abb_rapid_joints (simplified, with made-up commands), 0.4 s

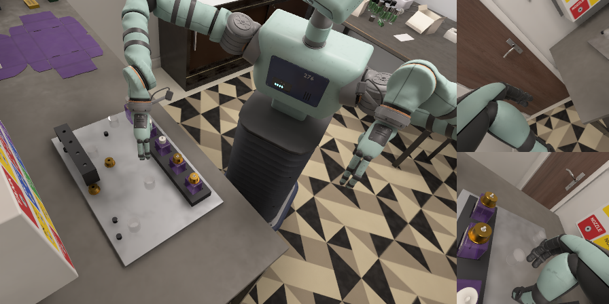R joints 92 92 -90 116 98 -40 26, 514 -274 108, 0 1 -100, 84 55 1, 41, tips 13 13 104, 20 66 105, 6 66 105. L joints 98 92 -45 134 128 -110 104, 414 227 310, 0 0 -100, -100 0 0, 81, tips 13 10 103, 18 -89 104, 3 -90 105. Torso joints 183. Base. Camera 905 119 784, -60 -22 -77, -49 86 14
T_ROB_R: MoveAbsJ [92.4,91.7,-90.1,116.1,97.6,-40.4,25.9], v10, fine, tool0;
T_ROB_R: g_MoveTo 40.6;
T_ROB_R: Set_thumb [12.6,12.8,104.5];
T_ROB_R: Set_index [19.9,66.1,105.4];
T_ROB_R: Set_middle [5.9,66.0,105.3];
T_ROB_L: MoveAbsJ [98.4,91.9,-45.3,134.0,127.6,-110.3,104.3], v10, fine, tool0;
T_ROB_L: g_MoveTo 80.6;
T_ROB_L: Set_thumb [12.7,10.3,103.3];
T_ROB_L: Set_index [17.8,-89.1,104.2];
T_ROB_L: Set_middle [3.4,-89.6,105.2];
Set_torso [183.4];
Set_base [0.0,0.0,0.0];

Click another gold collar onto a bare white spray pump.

T_ROB_R: MoveAbsJ [82.3,88.7,-85.0,92.3,128.9,-43.1,-18.5], v300, fine, tool0;
T_ROB_R: g_MoveTo 40.4;
T_ROB_R: Set_thumb [12.6,13.3,104.5];
T_ROB_R: Set_index [19.8,66.2,105.4];
T_ROB_R: Set_middle [5.9,65.9,105.3];
Set_base [0.2,0.1,0.0];
